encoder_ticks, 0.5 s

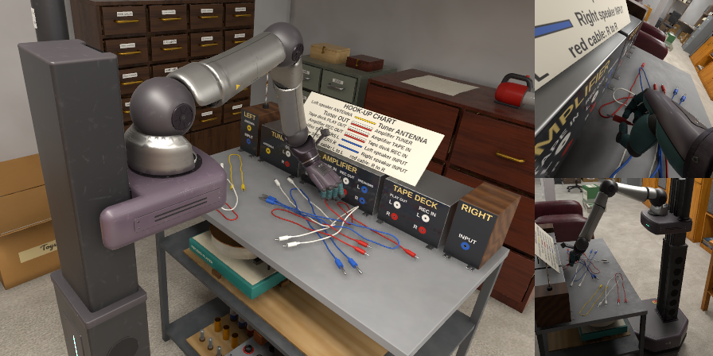R joints -7 77 12 70 109 -55 -20, 646 18 32, 26 -1 -97, -1 -100 0, 0, tips 17 35 106, 19 56 107, 6 45 62, -10 43 55, -22 42 51. Torso joints 819. Base. Camera -328 -666 697, 63 63 -46, 73 -68 6
1967,2920,2181,2848,3290,1425,1820,0,17,35,106,19,56,107,6,45,62,-10,43,55,-22,42,51,819,0,0,2048

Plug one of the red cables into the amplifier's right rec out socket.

1967,2936,2183,2822,3289,1425,1807,0,18,42,103,20,49,103,6,45,63,-10,44,55,-21,41,51,820,0,0,2048
